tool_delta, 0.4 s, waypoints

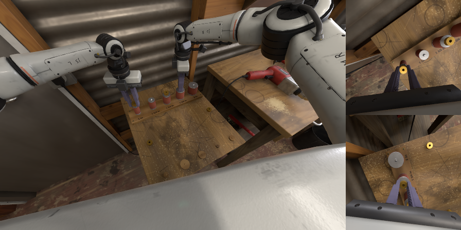R 41 427 486, 0 100 0, 3 0 -100, 24. L -189 426 368, 0 100 -1, 100 0 5, 24. Base. Head -12 55. Camera 1276, 0 82 58, 100 0 0

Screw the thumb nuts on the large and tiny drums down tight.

R500500499500500563515 L501499501500500564515 B499500500 E499500
